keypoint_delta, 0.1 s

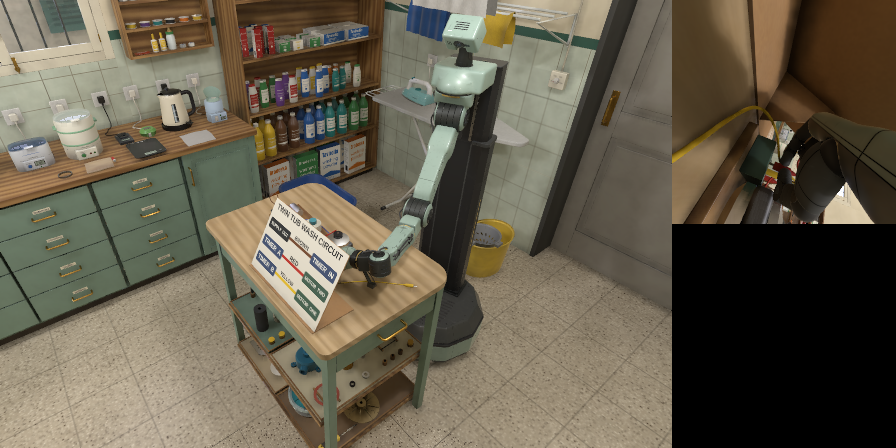R -47 1004 1228, -28 31 91, -96 -5 -28, 0, tips 21 43 129, 25 66 132, 8 54 75, -13 52 67. Base. Camera 1077, -1 58 81, 100 1 0

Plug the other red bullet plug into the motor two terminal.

R500508500501499500501499500t504519490i504481487m500500501r500500501 B500500500
